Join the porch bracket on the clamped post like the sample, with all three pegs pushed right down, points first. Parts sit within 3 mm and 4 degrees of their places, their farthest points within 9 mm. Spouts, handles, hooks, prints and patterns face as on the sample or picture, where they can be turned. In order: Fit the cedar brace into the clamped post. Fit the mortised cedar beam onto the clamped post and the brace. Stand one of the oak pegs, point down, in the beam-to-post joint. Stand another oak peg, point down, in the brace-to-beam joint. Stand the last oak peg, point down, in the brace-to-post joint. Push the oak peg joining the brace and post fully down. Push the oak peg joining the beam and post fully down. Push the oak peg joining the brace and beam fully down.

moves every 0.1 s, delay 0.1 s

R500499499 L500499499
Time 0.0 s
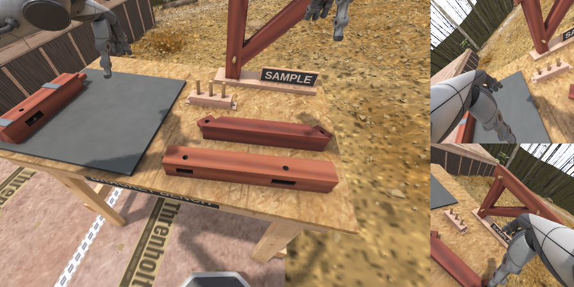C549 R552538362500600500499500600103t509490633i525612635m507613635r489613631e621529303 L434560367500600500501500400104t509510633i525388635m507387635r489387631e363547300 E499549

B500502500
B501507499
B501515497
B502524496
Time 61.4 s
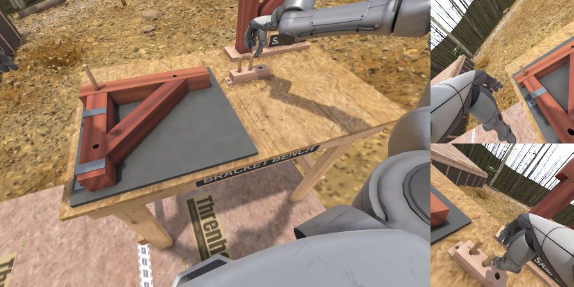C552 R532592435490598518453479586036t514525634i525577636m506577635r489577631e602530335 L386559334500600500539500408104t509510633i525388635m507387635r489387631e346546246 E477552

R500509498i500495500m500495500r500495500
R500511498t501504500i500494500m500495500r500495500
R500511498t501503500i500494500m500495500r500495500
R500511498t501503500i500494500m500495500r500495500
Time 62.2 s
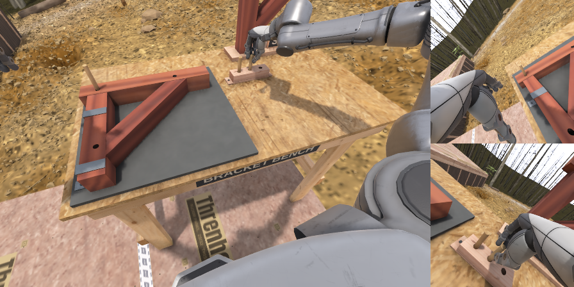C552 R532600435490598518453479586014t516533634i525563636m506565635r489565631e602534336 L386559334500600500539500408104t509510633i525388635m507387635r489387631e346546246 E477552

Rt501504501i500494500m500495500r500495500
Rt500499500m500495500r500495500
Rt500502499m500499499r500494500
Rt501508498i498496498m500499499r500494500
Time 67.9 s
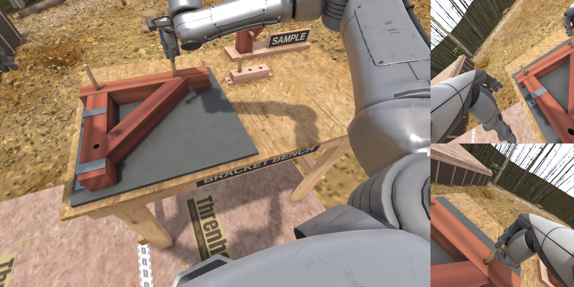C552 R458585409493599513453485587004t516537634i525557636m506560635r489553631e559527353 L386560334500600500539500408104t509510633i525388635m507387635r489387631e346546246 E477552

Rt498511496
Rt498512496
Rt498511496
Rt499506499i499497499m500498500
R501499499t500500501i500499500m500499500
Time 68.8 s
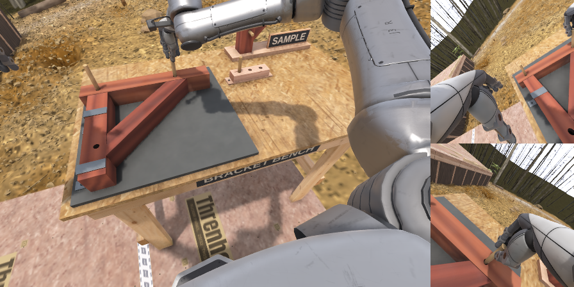C552 R458585409493599513453485587007t516536634i525558636m506561635r489553631e559527353 L386560334500600500539500408104t509510633i525388635m507387635r489387631e346546246 E477552

R501496499t499495500i500506500m500506500r500506500
R501490499t499492500i500514500m500511500r500508500
R501480499t498490500i499515499m500512500r500513500
R501470499t498491500i500513499m500510500r500515500e496482496
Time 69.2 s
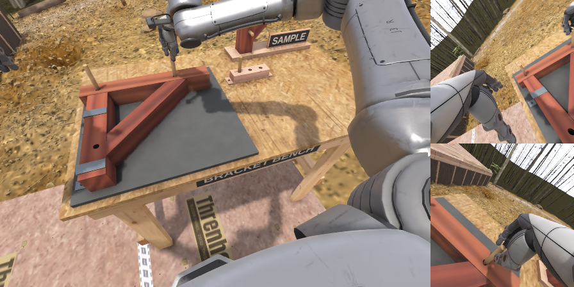C552 R458583409493599513453485587023t515529634i525568636m506569635r489561631e559527353 L386560334500600500539500408104t509510633i525388635m507387635r489387631e346546245 E477552

R507468501i500506500
R518474505t500498500r500509500
R531488510501500500500t500501500
R541501514
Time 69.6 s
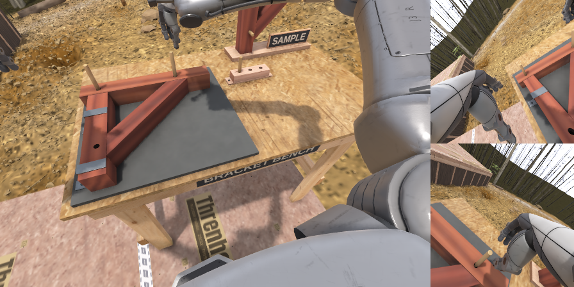C552 R462572410493599513453485587038t514523634i525577635m506577635r489576631e562520351 L386560334500600500539500408104t509510633i525388635m507387635r489387631e347546246 E477552

R547509516501501501500
R549511516501500501500e534508492
R550511517502500501500e534507490
R550511517e531508490
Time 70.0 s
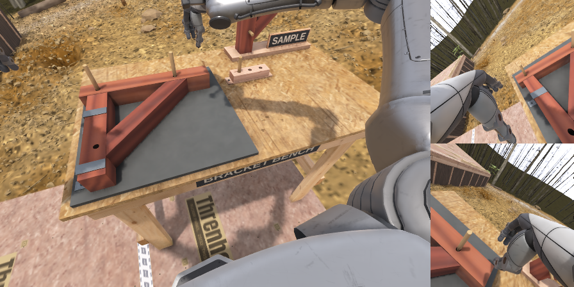C552 R480575417492599515453483587037t514524634i525577635m506577635r489577631e575522347 L386560334500600500539500408104t509510633i525388635m507387635r489387631e346546245 E477552

R549511516501500501500e529508489
R549511516501500501500e526507489
R549512517e524507489
R548515516501500500500e522508490
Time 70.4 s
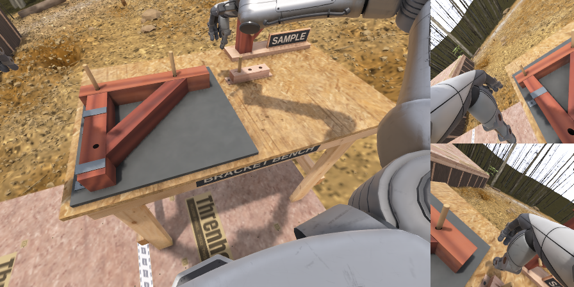C552 R501580424490598517453481586037t514524634i525577635m506577635r489577631e589525342 L386559334500600500539500408104t509510633i525388635m507387635r489387631e346546246 E477552

R544519514502500500500e518509492
R537523511
R527523508
R516517505
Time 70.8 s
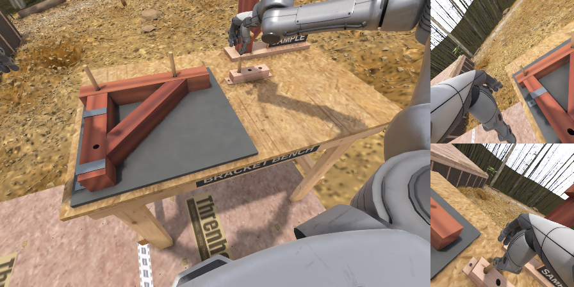C552 R517589430490598518453479586037t514524634i525577635m506577635r489577631e597529338 L386560334500600500539500408104t509510633i525388635m507387635r489387631e346546246 E477552

R508509502
R503503500
hold
hold
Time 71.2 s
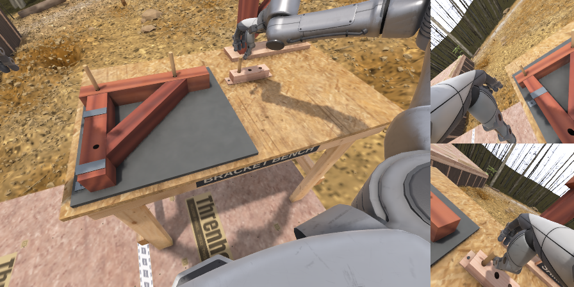C552 R521593432490598518453479586037t514524634i525577635m506577635r489577631e599531338 L386560334500600500539500408104t509510633i525388635m507387635r489387631e346546246 E477552

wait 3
R498498498
hold
R499499498
hold
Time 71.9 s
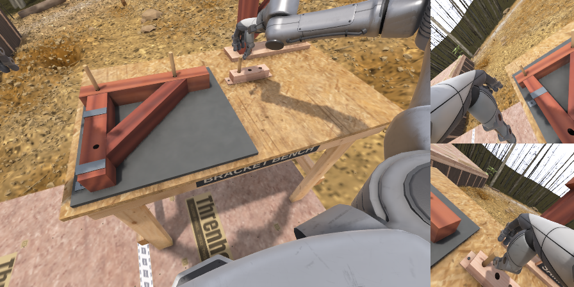C552 R520593431490598518453479586037t514524634i525577635m506577635r489577631e599531338 L386560334500600500539500408104t509510633i525388635m507387635r489387631e346546246 E477552

hold
R500501498t500501500i500498500m500499500r500498500
R500505498t501504500i500495500m500496500r500495500
R500508499i500495500r500495500
R501511499t501504500i500495500m500496500r500495500
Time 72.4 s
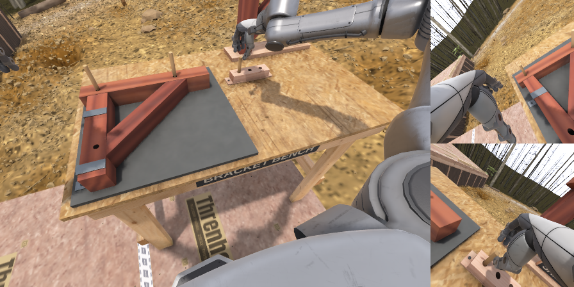C552 R520594431490598518453479586033t514525634i525575635m506576635r489575631e599532338 L386560334500600500539500408104t509510633i525388635m507387635r489387631e346546246 E477552

R501512499i500495500m500496500r500495500
R501512499t500503500i500495500m500496500r500495500
R501509499i500495500m500496500r500495500
R500507498t500503500i500495500m500496500r500495500
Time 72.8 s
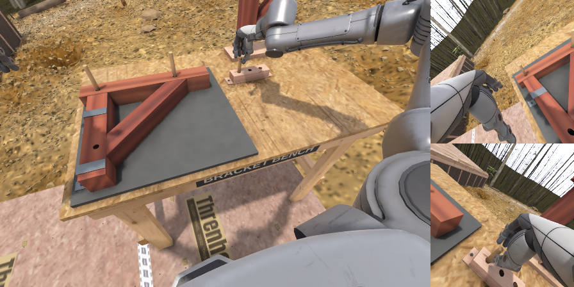C552 R521599431490598518453479586023t515529634i525568635m506570635r489568631e599534338 L386560334500600500539500408104t509510633i525388635m507387635r489387631e346546246 E477552

R500503498t500503500i500495500m500496500r500495500
Rt501503501i500494500m500496501r500495500
Rt501504501i500494500m500496501r500495500
Rt501504500i500494500m500495500r500495500
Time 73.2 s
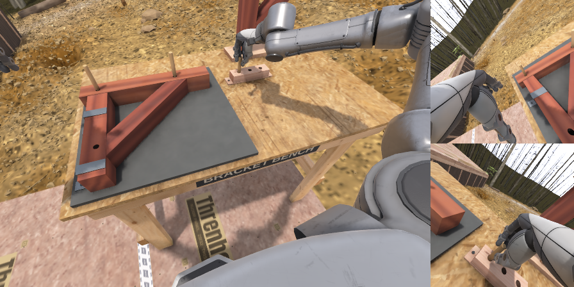C552 R521601431490598518453479586014t516533634i525562636m506565635r489562631e599536338 L386560334500600500539500408104t509510633i525388635m507387635r489387631e346546246 E477552

Rt501506500i500495500m500494500r500495500
Rt500502499i500498499m500494499
Ri499499499m500494500
Rt501507498i499495498m500499499r500496500
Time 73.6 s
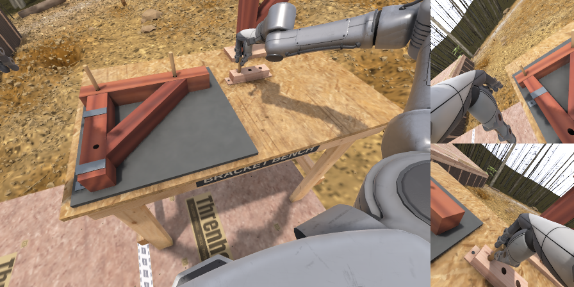C552 R521601431490598518453479586007t516535635i526557636m506559636r489556632e599536339 L386560334500600500539500408104t509510633i525388635m507387635r489387631e346546246 E477552

Rt501513497i498492498r500496500
Rt501513497m500500498
R500498499t501511497m500497498
R500493499t501510497
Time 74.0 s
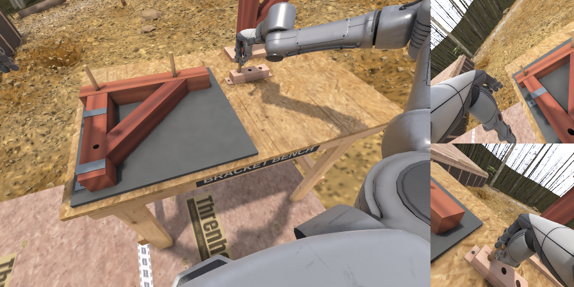C552 R521601431490598518453479586005t516537634i525557636m506560636r489552632e599536339 L386560334500600500539500408104t509510633i525388635m507387635r489387631e346546246 E477552

R500485499t501510497
R500471498t501511497
R498458498t501511497e497479497
R493450494t501512497i498491497e495475497
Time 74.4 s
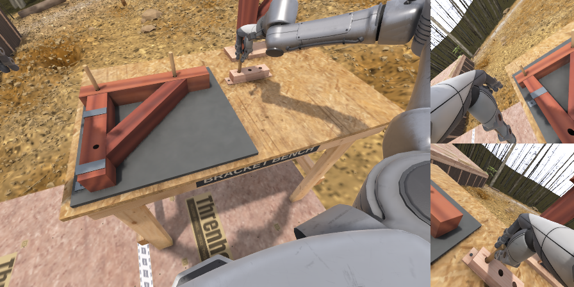C552 R521595431490598518453479586005t516537634i525557636m506559635r489552632e599533338 L386560334500600500539500408104t509510633i525388635m507387635r489387631e346546245 E477552

R484451490t501513496e492477499
R471464482499498500500t501513496i498491496m500496498
R459480476499497500500t501514495
R453492472499497499500t501514495
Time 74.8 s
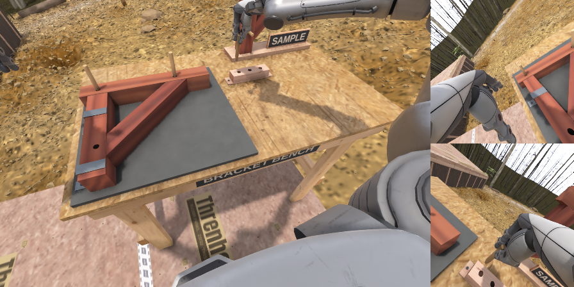C552 R515577428490598518452479586005t516537635i525556636m506559635r489552632e597524337 L386560335500600500539500408104t509510633i525388635m507387635r489387631e346546246 E477552

R452498471500498499500t501514496
R452500471499497500500t501513496e477499513
R452500470499497500500t500513496e475498513
R452499470499497500500t500513496e471498514
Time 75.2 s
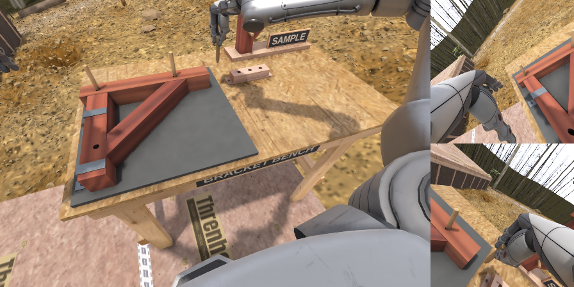C552 R495576417490598517449481584004t516537634i525557636m506559635r489552632e590523341 L386560334500600500539500408104t509510633i525388635m507387635r489387631e346546246 E477552

R453500469500497500500t500514496e471501514
R454500467500497500500t500514496e470500513
R456499465499497500500t500514496e470500512
R458499463499496500500t500513496e469497510
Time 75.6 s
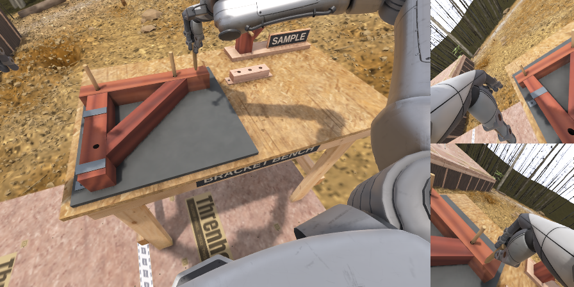C552 R476576404490598516446481582004t516537634i525557636m506559635r489552632e580522346 L386560334500600500539500408104t509510633i525388635m507387635r489387631e346546246 E477552

R459500461499496500500t500513496
R461500460499497500500t500514496
R463500458499497500500t500514496
R465500457500497499500t500514496i498491497
